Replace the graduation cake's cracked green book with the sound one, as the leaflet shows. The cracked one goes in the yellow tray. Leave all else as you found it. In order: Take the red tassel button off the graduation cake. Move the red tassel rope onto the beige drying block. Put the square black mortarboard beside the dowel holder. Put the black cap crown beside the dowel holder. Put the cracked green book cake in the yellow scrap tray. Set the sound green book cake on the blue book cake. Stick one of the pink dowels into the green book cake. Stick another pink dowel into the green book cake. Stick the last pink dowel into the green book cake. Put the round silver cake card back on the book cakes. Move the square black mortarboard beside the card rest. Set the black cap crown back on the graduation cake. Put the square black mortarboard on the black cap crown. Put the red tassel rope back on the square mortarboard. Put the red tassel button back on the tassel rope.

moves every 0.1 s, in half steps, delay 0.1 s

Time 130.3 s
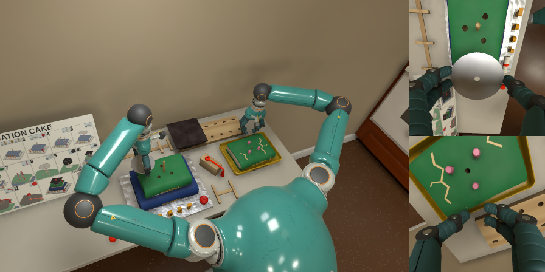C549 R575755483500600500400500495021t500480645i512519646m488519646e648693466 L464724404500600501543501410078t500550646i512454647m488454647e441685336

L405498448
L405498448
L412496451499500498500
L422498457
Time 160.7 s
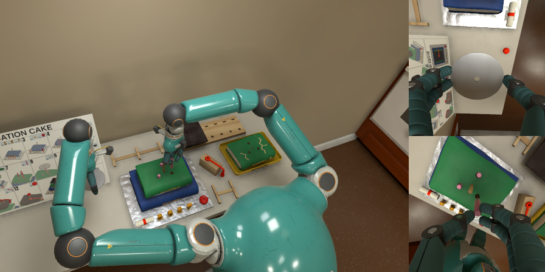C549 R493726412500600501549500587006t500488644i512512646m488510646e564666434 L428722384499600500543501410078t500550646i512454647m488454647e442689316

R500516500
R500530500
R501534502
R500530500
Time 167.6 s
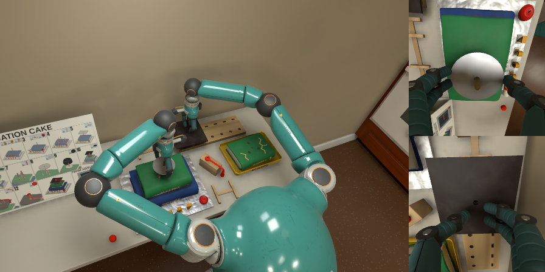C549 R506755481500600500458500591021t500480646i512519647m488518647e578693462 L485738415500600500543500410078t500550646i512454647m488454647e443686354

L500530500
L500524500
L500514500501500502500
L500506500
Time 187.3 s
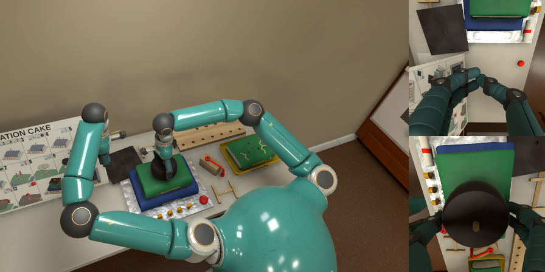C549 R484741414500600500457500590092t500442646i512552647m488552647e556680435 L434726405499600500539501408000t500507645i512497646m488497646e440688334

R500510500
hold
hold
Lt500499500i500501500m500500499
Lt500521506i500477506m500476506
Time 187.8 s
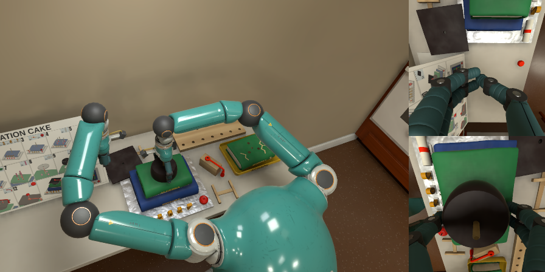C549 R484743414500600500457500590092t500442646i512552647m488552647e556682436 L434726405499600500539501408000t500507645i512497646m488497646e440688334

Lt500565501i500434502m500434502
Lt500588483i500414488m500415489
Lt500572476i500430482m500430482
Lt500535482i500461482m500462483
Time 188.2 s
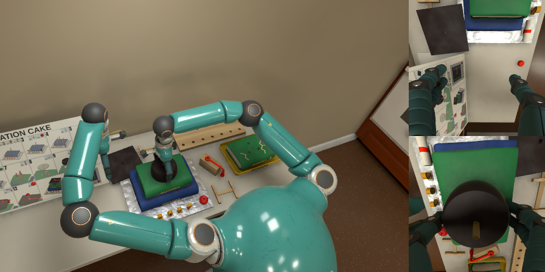C549 R484743414500600500457500590092t500442646i512552647m488552647e556682436 L434726405499600500539501408126t500576643i512430648m488430648e440688334

Lt500515488i500480487m500480487
Li500488491m500488491
Lt500505495
Lt500502497
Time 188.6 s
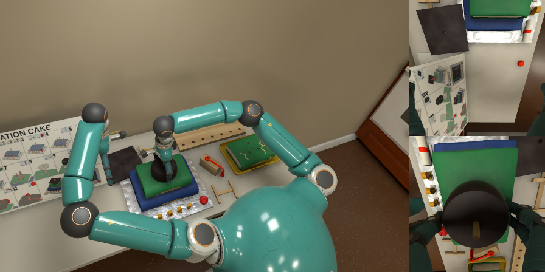C549 R484743414500600500457500590092t500442646i512552647m488552647e556682436 L434726405499600500539501408126t500601627i512400631m488400631e440688334

Rt500508500i500495500m500495500 Lt500497503i500503502m500503502
Rt500503500i500498500m500498500 Lt500492507i500508505m500508505
R500498500t500499500i500501500m500501500 Lt500498502i500501501m500501501
R500496500t500498500i500502500m500502500 Lt500498502i500501501m500500499
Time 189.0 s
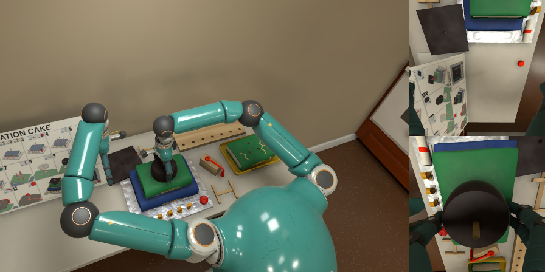C549 R484743414500600500457500590093t500442645i512552647m488552646e556682436 L434726405499600500539501408126t500597630i512403633m488403633e440688334

R500492500t500497500i500503500m500503500 Lt500495505i500504502m500503501
R500474500t500496500i500504500m500504500 Lt500495504i500504501m500503501
R500452500t500490500i500512500m500512500 L501500502500498500500t500495504i500503501m500505502
R500436500t500493500 L504500507500490500500i500504502m500505503
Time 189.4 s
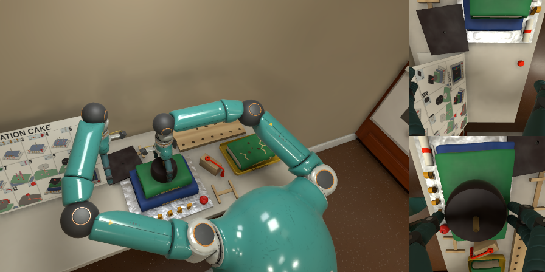C549 R484738415500600500457500590101t500438646i512556647m488556647e556681436 L434726405499600500539501408126t500593634i512406634m488405633e440688334

R505434502500504500500 L506498517500480500500t500496503i500501501m500501501
R530448514500518500500e530464509 L508498525500468500500t500494504i500504503m500503502
R558470529500534500500t500501500e555460537 L512498532500458500500t500500499i500502501m500502501
R579490540500546500500i500501500m500501500 L517496541500448500500t500502498i500502501
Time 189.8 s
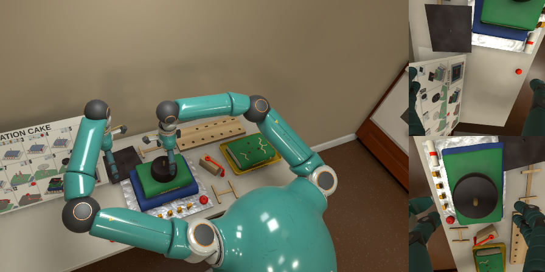C549 R487727416500600500462500593116t500432645i512565647m488565647e559674435 L435726408500600500552500415126t500589637i512408635m488408635e440688337

R590508543500552500500 L520496548501440502500t500503498
R590530543500552500500 L519498551501434502500
R585544542500550500500e580492551 L520496552500430500500e511488551
R579558540499548498500e572498544 L521496554500428500500e516486553
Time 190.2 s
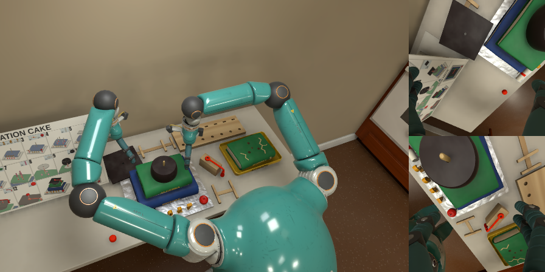C549 R508729426499600500503500600117t500433645i512566647m488566647e577669448 L439725420499600500588501452126t500591635i512410636m488410636e441687347

R575566536499544498500e565506538 L522496556501426502500e519488553
R572572535500542500500e561512536 L521498554501426502500e519492553
R569572534500540500500e558514533 L521496554500428500500e523492553
R564566532500538500500 L520496552500432500500
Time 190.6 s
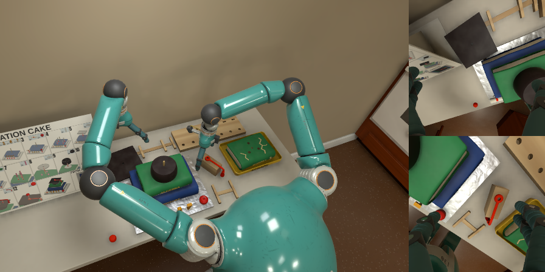C549 R524744434500600500537500593117t500433645i512566647m488566647e592670457 L444724432500600500600500506126t500591635i512410636m488410636e445684359

R558560529500534500500 L519500549500438500500
R545546522500526500500 L513520543501448502500
R530532514500518500500 L507542539501460502500
R514516506 L497566533500476500500
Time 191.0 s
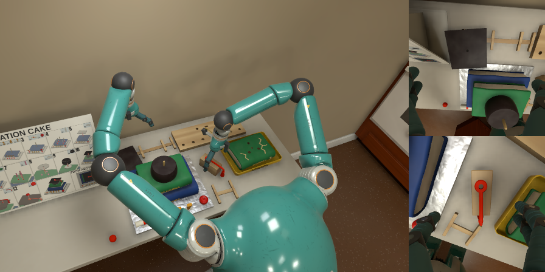C549 R535755439500600500556500583117t500433645i512566647m488566647e602673463 L447725441500600499590500544126t500591635i512410636m488410636e450684370

L491580527
L491586522
L490586521
L490584521
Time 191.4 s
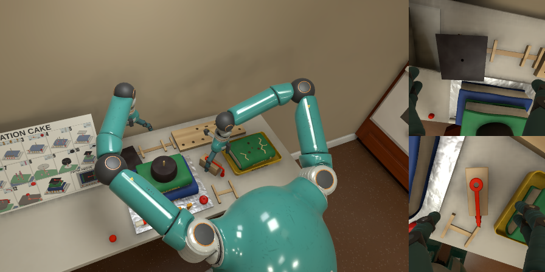C549 R537757440500600500559500581117t500433645i512566647m488566647e604674463 L446744448500600499584500554126t500591635i512410636m488410636e450691375

L492580520e502532512
R500500500500502500500 L492564515
L494544510
L497522506
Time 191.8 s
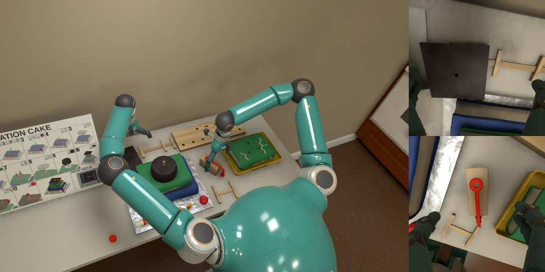C549 R537757440500600500559500580117t500433645i512566647m488566647e603674463 L444760452500600499585500553126t500591635i512410636m488410636e450699378

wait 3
Rt500499500
Rt500497500i500502500m500502500
Rt500495500i500505500m500505500
Rt500494500i500507500m500506500
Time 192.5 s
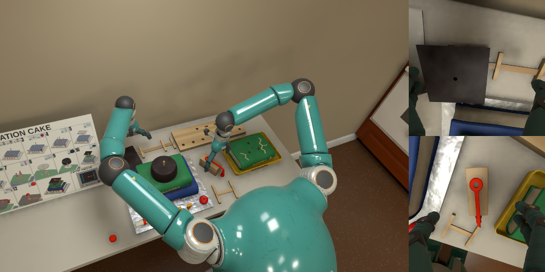C549 R537757440500600500559500580122t500430645i512569647m488569647e604674463 L444762453500600499585500553126t500591635i512410636m488410636e450700379

Rt500495500m500505500
hold
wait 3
Rt500509500i500491500m500491500 L493522495502498499500
Rt500512500i500488500m500488500 L484546490
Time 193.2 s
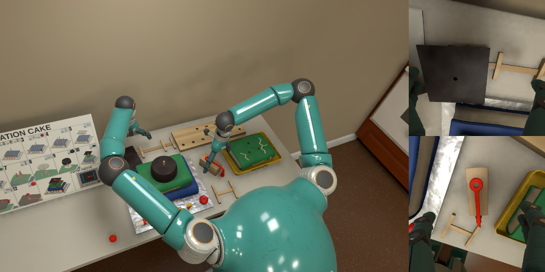C549 R537757440500600500559500581126t500425645i512574647m488574646e604674463 L444762453500600499585500553126t500591635i512410636m488410636e450700379

R498500501t500512500i500489500m500488500 L475554486501500497500
Rt500509500i500489500m500489500 L470548486503500496500
Rt500507500i500489500m500489500 L468530481
Rt500506500i500489500m500489500 L467516479
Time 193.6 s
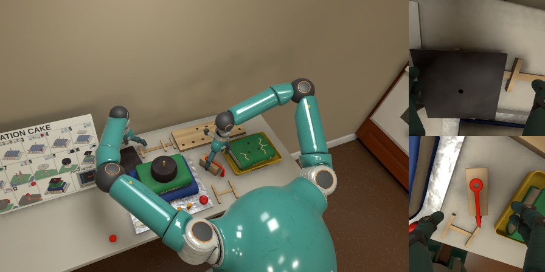C549 R537757440500600500559500581102t500440646i512558647m488558647e603674463 L438773449502600501584498554126t500591635i512410636m488410636e448705376

Rt500506500i500489500m500489500 L477516485
Rt500506500i500489497m500489496 L487520493
Rt500507500i500489493m500488492 L502516504
Rt500508500i500488487m500487486 L512510510
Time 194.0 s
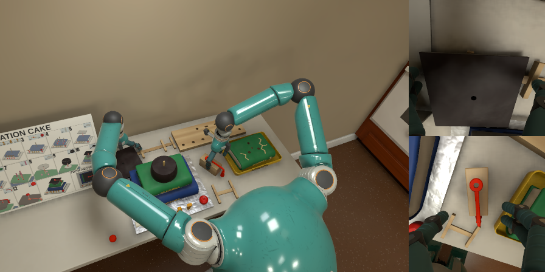C549 R537757440500600500559500581080t500447646i512544645m488544645e603674463 L434777447502600501584498554126t500591635i512410636m488410636e446707374

Rt500509497i500488486m500488487 L518504513
Rt500509494i500489491m500489492 L519502515
Rt500509491i500490496m500490497 L520500517
Rt500511487i500490499m500489499 L520498517
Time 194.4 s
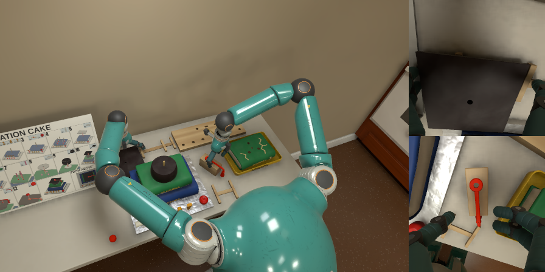C549 R537757440500600500559500581057t500457643i512531632m488530632e603674463 L437778449502600501584498554126t500591635i512410636m488410636e447708376

Rt500511489i500489499m500494499 L517498516
Rt500509493i500494500m500494500 L515500515m500500501
Rt500506497i500495500m500496500 L509502509
Rt500505499 L504500503m500501501
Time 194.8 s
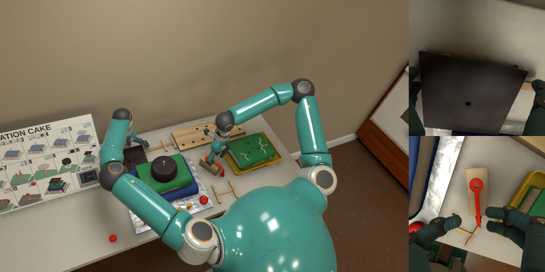C549 R537757440500600500559500581032t500471630i512519631m488520631e603674463 L441777453502600501584498554126t500591635i512410636m488409636e449709379

Rt500505500
Rt500507501m500499500
Rt500506500
Rt500506500 L501500497500502500500
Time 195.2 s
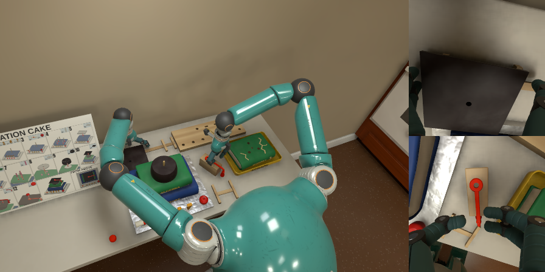C549 R537757440500600500559500581024t500476630i512517631m488518631e603674463 L441777453502600501584498554126t500591635i512410636m488410636e449709380

Rt500501499i500499499m500498499 L506500481500508500500
Rt500502500i500500499m500499500 L510498463498514501500
Ri500500499m500501500 L511498456499518503500
Ri500501500m500501500 L512498458499518503500e481484463
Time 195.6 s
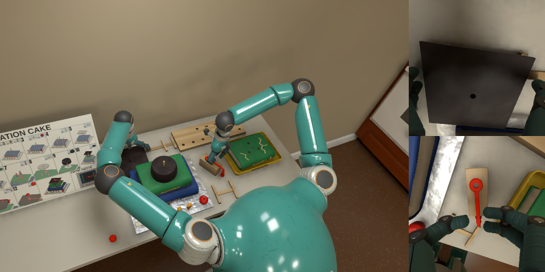C549 R537757440500600500559500581019t500481629i512517630m488516630e603674463 L443777449502600501587498549126t500591635i512410636m488410636e447708376

L509504470498512501500e489488474
Ri500500501 L505510484498506501500
hold
hold
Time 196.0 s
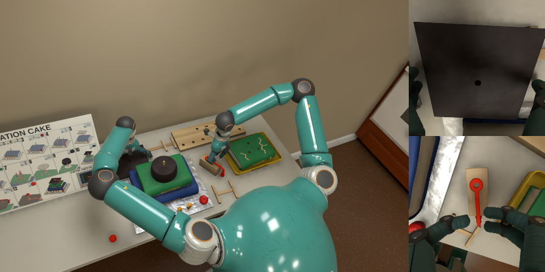C549 R537757440500600500559500581018t500482630i512517630m488517630e603674463 L445778442500600500592500540126t500591635i512410636m488410636e444705370

hold
hold
Lt500495504i500504504m500506504
hold
Lt500495504i500505504m500506504
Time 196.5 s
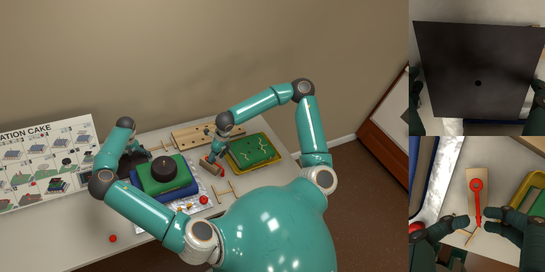C549 R537757440500600500559500581018t500482630i512517631m488517630e603674463 L445778442500600500592500540126t500589637i512411638m488412638e444706370

Lt500494504i500508505m500505503
Lt500493504i500508505m500504503
L500502500t500498501i500507504m500504503
Lt500497501i500503501m500501500
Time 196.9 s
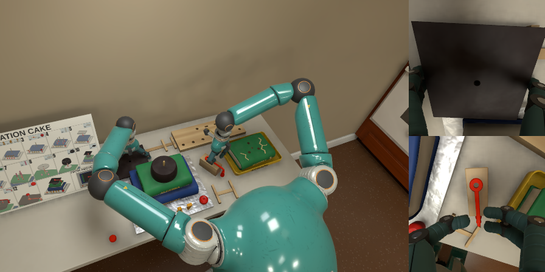C549 R537757440500600500559500581018t500482630i512517631m488517630e603674463 L445778442500600500592500540126t500584640i512417642m488417642e444706370

Lt500494503i500505502m500503501
Lt500490505i500507503m500505502
Li500508503m500506502
Lt500491504m500506503
Li500508504m500506503
Li500507503
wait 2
L498496501
L498490501
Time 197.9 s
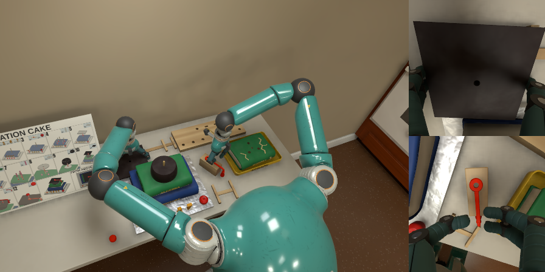C549 R537757440500600500559500581018t500482630i512517631m488517630e603674463 L445778442500600500592500540126t500581642i512420643m488420643e444706370

L500484504
L501476506
L504466512
L506456515
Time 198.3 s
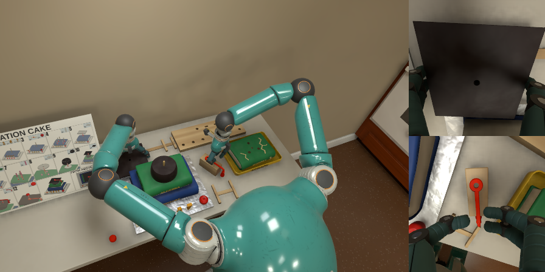C549 R537757440500600500559500581018t500482630i512517631m488517630e603674463 L445775443500600500592500540126t500580642i512420643m488420643e444704370

L506448517500502500500
L506442515500504500500
L506436512500514500500
L508432507500526500500
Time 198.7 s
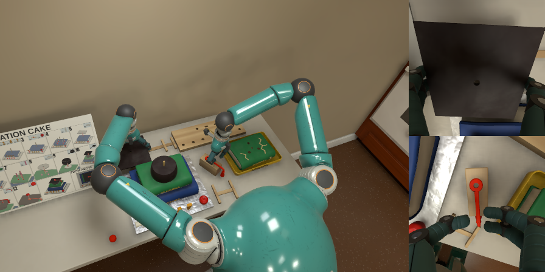C549 R537757440500600500559500580018t500482630i512517631m488517630e603674463 L446764446500600500592500539126t500580642i512420643m488420643e446700373

L505432502500534500500t500493503i500508503m500506502
L504434500499536498500
L506434499499538498500
L506434499500538500500
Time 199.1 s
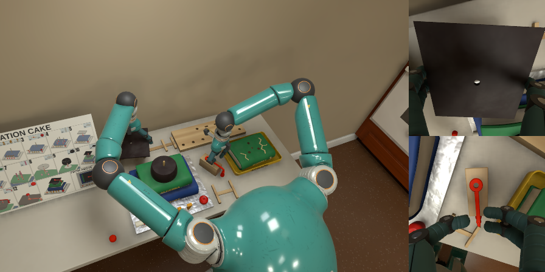C549 R537757440500600500559500581018t500482630i512517631m488517630e603674463 L447749447500600500599500516126t500580642i512421643m488421643e448695373

L506434499500538500500
L505436497500538500500e513468503
L512444494500536500500
L521454484500536500500
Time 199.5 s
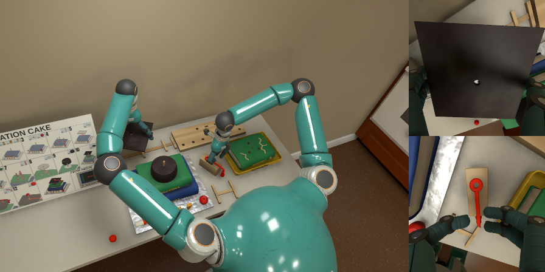C549 R537757440500600500559500581018t500482630i512517631m488517630e603674463 L448735447500600500599500487126t500580642i512421643m488421643e450689374

L532468475500538500500
L541480465499538498500
L551490460499538498500
L558498454500536500500
